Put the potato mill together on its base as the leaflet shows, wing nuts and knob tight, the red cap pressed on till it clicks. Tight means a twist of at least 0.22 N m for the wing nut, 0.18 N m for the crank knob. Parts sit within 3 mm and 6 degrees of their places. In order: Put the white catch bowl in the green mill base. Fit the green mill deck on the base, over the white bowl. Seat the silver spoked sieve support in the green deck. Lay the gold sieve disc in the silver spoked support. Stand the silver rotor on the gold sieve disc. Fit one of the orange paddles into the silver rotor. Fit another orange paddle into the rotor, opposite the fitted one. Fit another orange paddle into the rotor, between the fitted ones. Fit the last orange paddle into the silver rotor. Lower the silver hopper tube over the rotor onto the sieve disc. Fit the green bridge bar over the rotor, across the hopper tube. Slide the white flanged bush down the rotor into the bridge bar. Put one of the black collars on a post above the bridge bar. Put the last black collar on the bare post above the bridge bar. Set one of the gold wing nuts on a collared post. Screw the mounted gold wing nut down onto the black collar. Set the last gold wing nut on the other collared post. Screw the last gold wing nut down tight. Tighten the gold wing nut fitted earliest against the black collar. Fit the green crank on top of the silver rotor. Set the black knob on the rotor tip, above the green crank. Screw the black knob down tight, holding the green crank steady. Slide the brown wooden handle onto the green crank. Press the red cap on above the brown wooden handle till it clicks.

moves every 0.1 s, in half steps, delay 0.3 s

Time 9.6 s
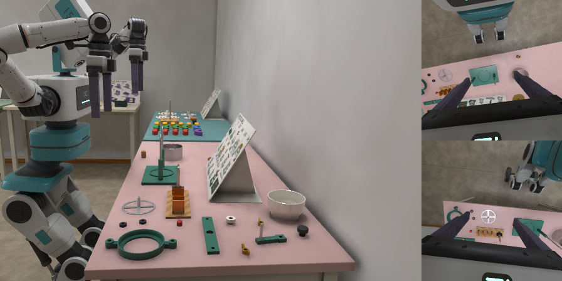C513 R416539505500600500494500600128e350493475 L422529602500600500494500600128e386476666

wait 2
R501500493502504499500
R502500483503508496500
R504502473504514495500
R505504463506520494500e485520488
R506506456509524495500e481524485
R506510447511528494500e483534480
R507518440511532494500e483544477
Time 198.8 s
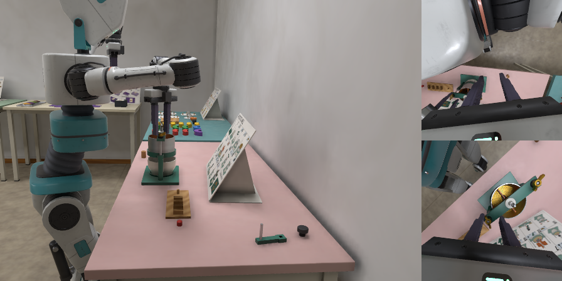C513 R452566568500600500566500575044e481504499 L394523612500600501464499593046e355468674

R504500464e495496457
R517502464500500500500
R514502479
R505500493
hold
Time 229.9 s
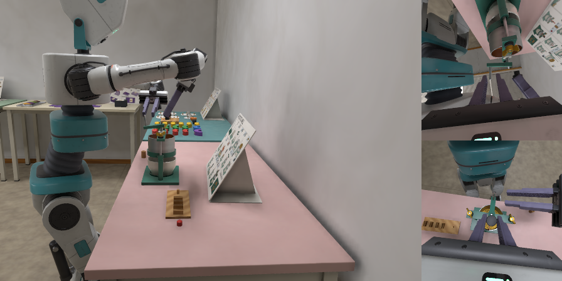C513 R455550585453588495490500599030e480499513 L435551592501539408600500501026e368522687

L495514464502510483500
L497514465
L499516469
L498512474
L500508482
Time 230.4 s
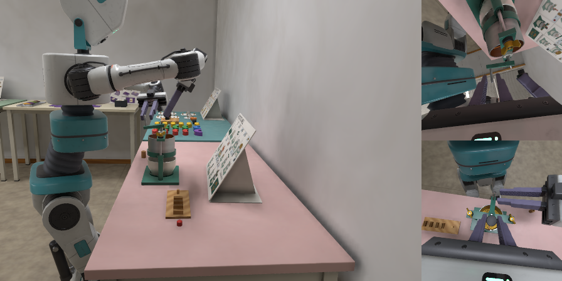C513 R455550585453588495490500599030e480499513 L434554585499540408599487494026e371524686

hold
hold
L500500500500500500474
hold
hold
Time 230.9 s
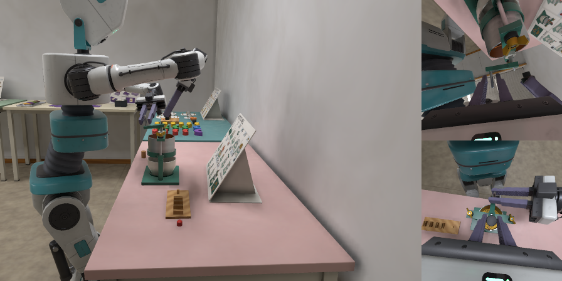C513 R455550585453588495490500599030e480499513 L434557579499540408599487493026e374526685

hold
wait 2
R498500501
R487502498 L504496498499496507500
R475500495e499492494 L506492494499490514500
R478500496 L506492494499490516500
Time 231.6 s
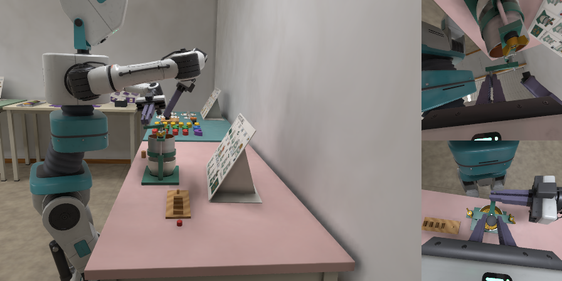C513 R455550585453588495490500599030e480499513 L434557579499540408599487493007e374526685

R485500497 L504494495499494512500
R490500498 L504498495497496508500
L504498498498496505500
R497500499 L500500500500498504500
L500500500
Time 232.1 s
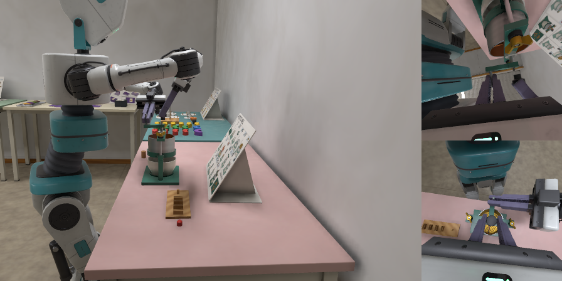C513 R450551584453588495490500599030e480498512 L435555578501540408600496499007e375525685

hold
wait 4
R500502500
R500506500
R500508500
R500510500
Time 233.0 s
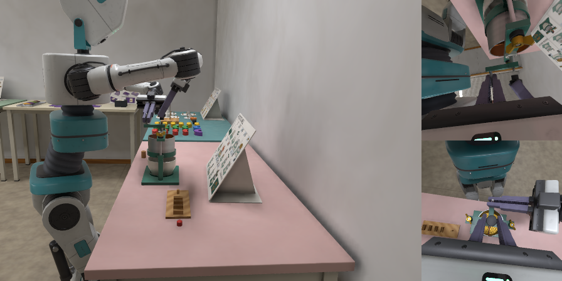C513 R449551584453588495490500599030e480498512 L436555578501539408600500501007e375525685

R500510500
R500510500
R501510502
R501510502
R500508500
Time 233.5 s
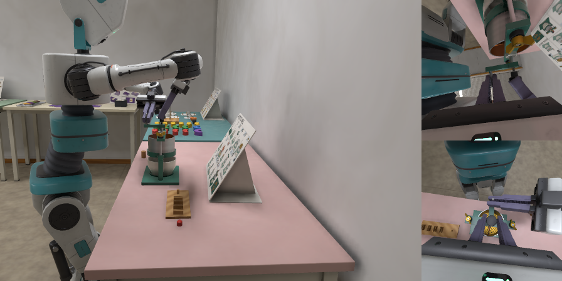C513 R449553584453588495490500599030e480499512 L436555578501539408600500501007e375525685

R501504497
hold
hold
R500504500497524499500
R501504502497546499500
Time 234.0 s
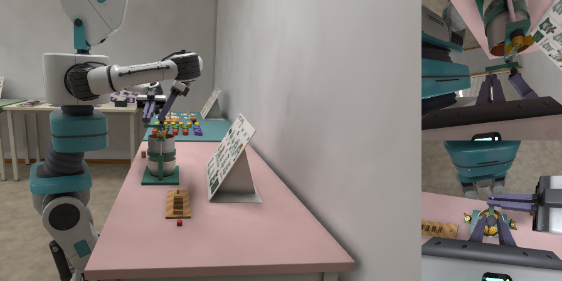C513 R449554584453588496490499599030e481500511 L436555578501539408600500501007e375525685

R501504502500554500500
R501504502498556501500e496488441
R501504502498554501500
R501504502498554501500
R503504501498556501500
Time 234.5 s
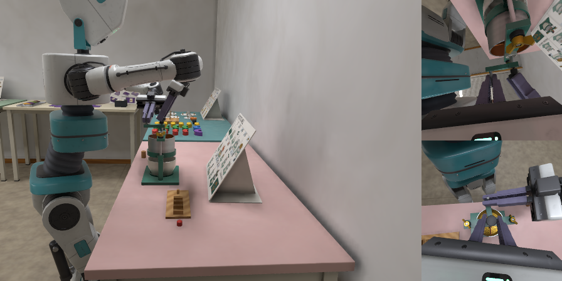C513 R449554584454588509517499598030e481500503 L436555578501539408600500501007e375525685

R503504501498554501500
R503504501498554501500
R504504503498556501500e486478465
R503504501498556501500
R503504501498550501516
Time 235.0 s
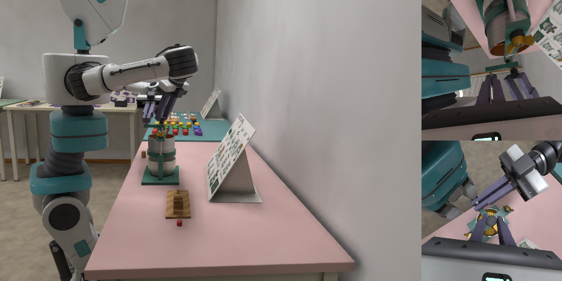C513 R450554585464588531564499577030e479497489 L436555578501539408600500501007e375525685

R501504502498530501500
R500504500
R500502500500502500500
R500500500500502500500
R502500499494500497500
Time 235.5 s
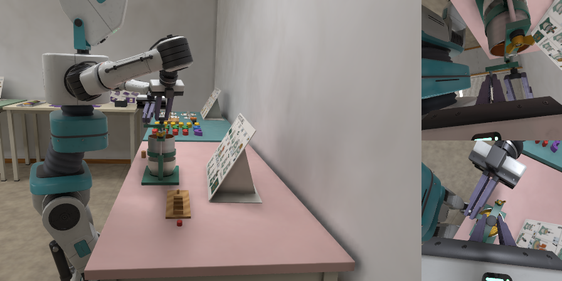C513 R450554586480588543591500543030e475491482 L436555578501539408600500501007e375525685

R502502499486500494500
R501502497477500492500
R501502497471500488500
R503502496470500486500e491452573
R503502496470500486500
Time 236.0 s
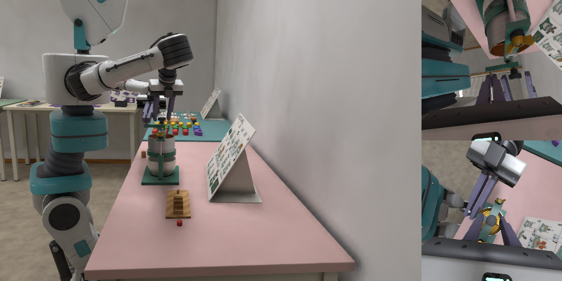C513 R450555585483591539592500540046e475489486 L436555578501539408600500501007e375525685

R502502495470500486500
R502502495471500488500
R503500496479500491500
R504500500487500493500
R511502503
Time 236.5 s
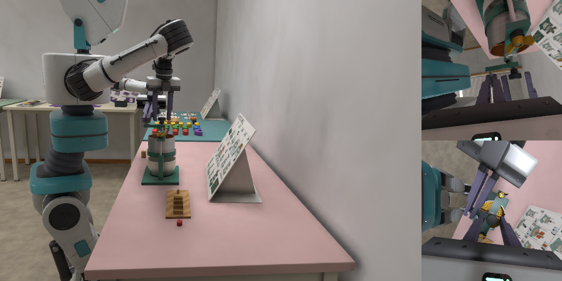C513 R451556584495599511591500540046e473478504 L436555578501539408600500501007e375524685

R516502509
R507500517
R495500525500500500500
R496500531
R505500531
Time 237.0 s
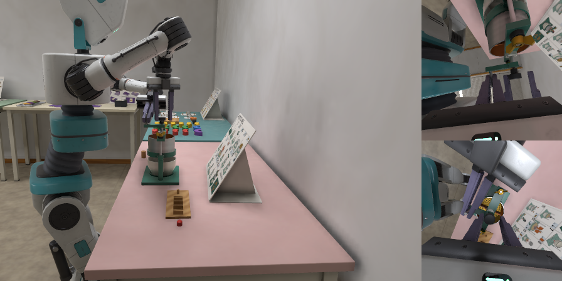C513 R453556585500600500592500540046e471476513 L436555578501539408600500501007e375524685

R518500526
R530500518
R536500508
R532500501
R526500489
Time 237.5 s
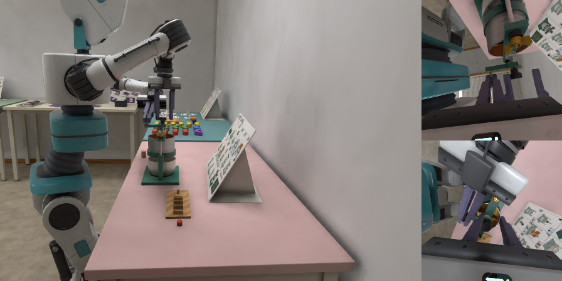C513 R453556592499600500592501540047e471477519 L436555578502539408600499501007e375525685

R519500476
R515502469e503496471
R512502467e500494470
R509500466
R506500468
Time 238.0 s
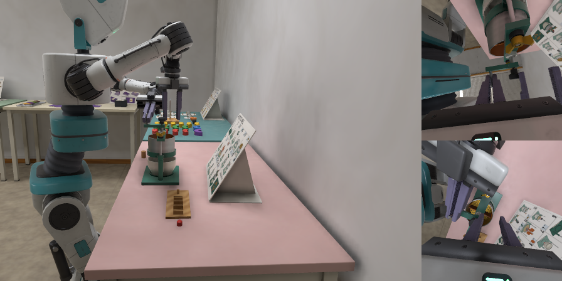C513 R461556591500600501592500540046e472479517 L436555578501539408600500500007e375525685

R493500470
R479500473
R469500480
R465500489
R467500502
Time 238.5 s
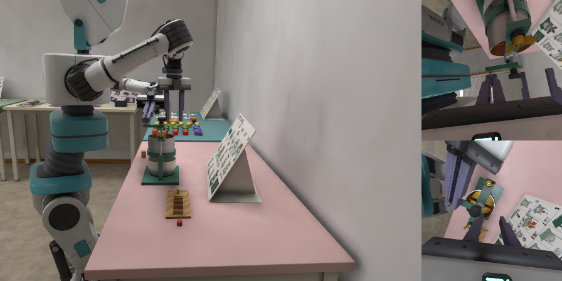C513 R463556583501600501592499540045e473478509 L435555578500539408600500500007e375525685

R469500514
R475500525
R485500531
R494500523
hold
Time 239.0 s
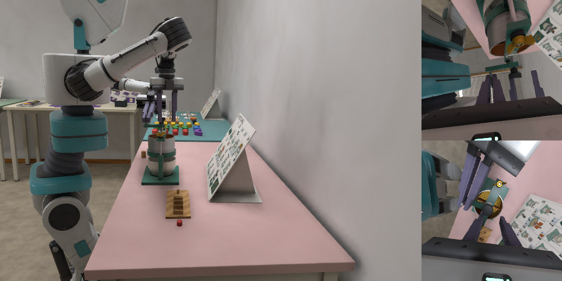C513 R456556581501600499591500541046e472476509 L436555578501539408600500501007e375525685

hold
hold
hold
R497500515
R492500527
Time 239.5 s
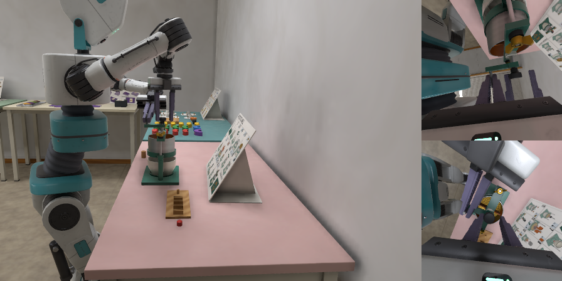C513 R453556585500600499591500541046e472476513 L436555578501539408600499501007e375525685

R495498534
R503498532
R518498529
R531498520
R536498508
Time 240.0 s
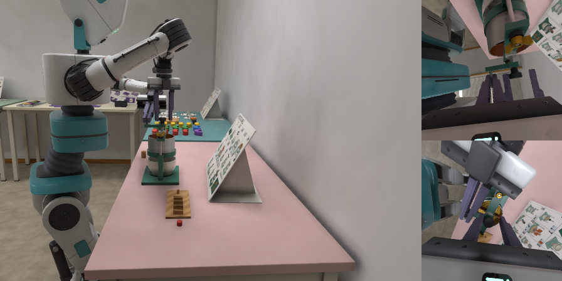C513 R452556588499600499591501541047e471477517 L436555578501539408600499501007e375525685

R532500501
R526502489e502498487
R519502476
R514500470
R510500468
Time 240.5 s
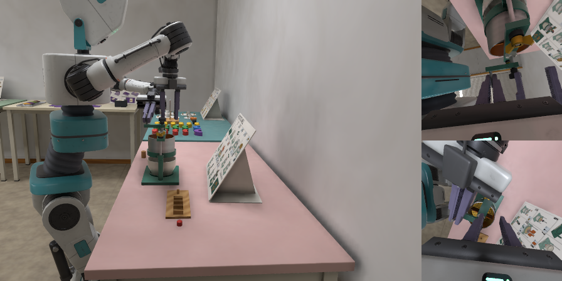C513 R459556593499600500592500540046e472479519 L436555578501539408600499501007e375525685

R508500469
R506502468
R493500470
R480500474
R469500480
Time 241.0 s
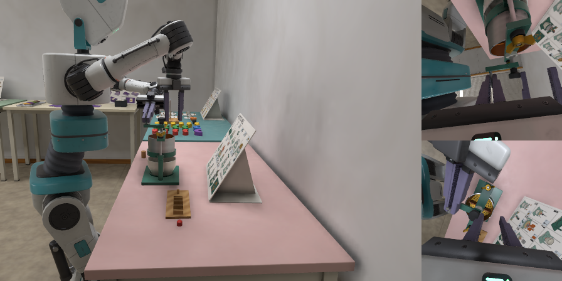C513 R463556586500600501592499540046e473478512 L435555578500539408600500500007e375525685

R465500489
R467500502
R469500514
R476500526
R484500533
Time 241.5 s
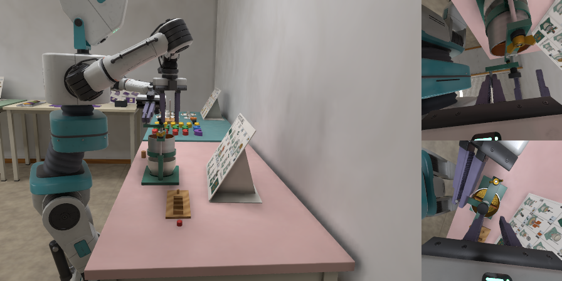C513 R459556580501600500592499540046e473477507 L435555578501539408600500501007e375524685

R487500536e492494531
R488500533e491492530
R494500532
R504500534
R519500531
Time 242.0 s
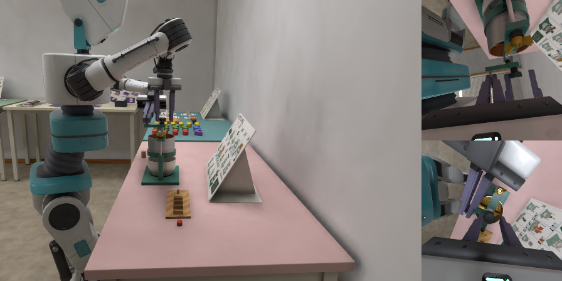C513 R453556585500600499591500541046e471476514 L436555578501539408600500501007e375525685

R531500524
R538500512
R532500501
R526500489
R520500478
